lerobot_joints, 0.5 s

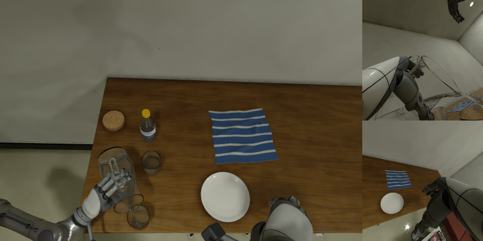R joints 98 68 -62 98 -98 87 -128, 617 -187 498, 0 0 -100, 100 0 0, 104, tips 9 -10 133, 25 112 135, 7 113 135, -11 113 131. L joints 3 43 -53 133 98 62 -80, 514 163 164, 95 -10 -28, -29 -10 -95, 98, tips 8 13 132, 23 -100 136, 7 -101 136, -11 -105 131. Torso joints 925. Camera 450 -99 977, 41 33 -85, 70 -71 6
{"right_j1.pos": 97.8, "right_j2.pos": 68.3, "right_j3.pos": -62.0, "right_j4.pos": 98.2, "right_j5.pos": -97.8, "right_j6.pos": 86.7, "right_j7.pos": -127.7, "right_grip.pos": 100, "right_thumb_x.pos": 8.8, "right_thumb_y.pos": -9.9, "right_thumb_z.pos": 133.1, "right_index_x.pos": 24.9, "right_index_y.pos": 112.2, "right_index_z.pos": 134.9, "right_middle_x.pos": 6.5, "right_middle_y.pos": 112.7, "right_middle_z.pos": 135.3, "right_ring_x.pos": -11.4, "right_ring_y.pos": 113.1, "right_ring_z.pos": 131.4, "left_j1.pos": 2.9, "left_j2.pos": 42.8, "left_j3.pos": -52.8, "left_j4.pos": 133.0, "left_j5.pos": 97.5, "left_j6.pos": 62.4, "left_j7.pos": -80.0, "left_grip.pos": 94, "left_thumb_x.pos": 8.4, "left_thumb_y.pos": 13.3, "left_thumb_z.pos": 131.5, "left_index_x.pos": 22.9, "left_index_y.pos": -99.9, "left_index_z.pos": 135.7, "left_middle_x.pos": 6.5, "left_middle_y.pos": -101.4, "left_middle_z.pos": 136.0, "left_ring_x.pos": -11.3, "left_ring_y.pos": -105.3, "left_ring_z.pos": 131.5, "t1.pos": 924.7}

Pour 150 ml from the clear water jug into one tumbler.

{"right_j1.pos": 97.8, "right_j2.pos": 68.4, "right_j3.pos": -61.9, "right_j4.pos": 98.3, "right_j5.pos": -97.8, "right_j6.pos": 86.7, "right_j7.pos": -127.7, "right_grip.pos": 100, "right_thumb_x.pos": 8.8, "right_thumb_y.pos": -9.9, "right_thumb_z.pos": 133.1, "right_index_x.pos": 24.9, "right_index_y.pos": 112.2, "right_index_z.pos": 134.9, "right_middle_x.pos": 6.5, "right_middle_y.pos": 112.7, "right_middle_z.pos": 135.4, "right_ring_x.pos": -11.4, "right_ring_y.pos": 113.1, "right_ring_z.pos": 131.4, "left_j1.pos": 2.9, "left_j2.pos": 43.2, "left_j3.pos": -52.9, "left_j4.pos": 133.4, "left_j5.pos": 97.5, "left_j6.pos": 62.2, "left_j7.pos": -81.2, "left_grip.pos": 80, "left_thumb_x.pos": 6.6, "left_thumb_y.pos": -23.8, "left_thumb_z.pos": 136.0, "left_index_x.pos": 24.0, "left_index_y.pos": -84.7, "left_index_z.pos": 136.7, "left_middle_x.pos": 6.4, "left_middle_y.pos": -84.4, "left_middle_z.pos": 133.9, "left_ring_x.pos": -11.3, "left_ring_y.pos": -100.3, "left_ring_z.pos": 132.4, "t1.pos": 925.1}
